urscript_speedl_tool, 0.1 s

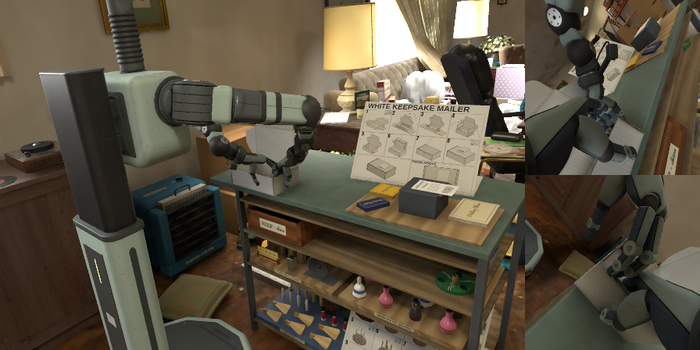R 32 538 1334, 1 100 0, -73 0 68, 12, tips 12 26 103, 18 51 105, 4 51 104, -11 52 101. L -30 492 1292, 29 95 9, -91 30 -28, 59, tips 13 -4 105, 18 -75 105, 4 -78 105, -10 -75 102. Base. Camera 1283, -3 35 94, 100 9 0

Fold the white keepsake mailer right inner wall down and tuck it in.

speedl(in_tool([0.000, 0.000, 0.000, 0.00, 0.00, 0.00]), a=5) # right
rq_move(209) # right
set_thumb([0.000, 0.000, 0.000]) # right
set_index([0.000, 0.000, 0.000]) # right
set_middle([0.000, 0.000, 0.000]) # right
set_ring([0.000, 0.009, 0.010]) # right
speedl(in_tool([0.000, 0.000, 0.000, 0.00, 0.00, 0.00]), a=5) # left
rq_move(115) # left
set_thumb([0.000, 0.000, 0.000]) # left
set_index([0.000, 0.000, 0.000]) # left
set_middle([-0.001, 0.011, 0.000]) # left
set_ring([0.000, 0.000, 0.000]) # left
set_base([0.000, 0.000, 0.00])
